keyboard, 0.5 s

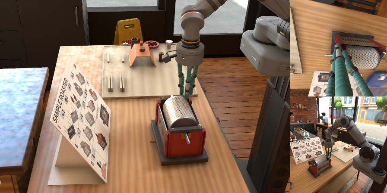R 171 713 1135, 1 100 0, 85 -1 -53, 24. Base. Camera 877, 1 54 84, 100 -2 0

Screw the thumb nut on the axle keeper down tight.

> f1 e19 x9
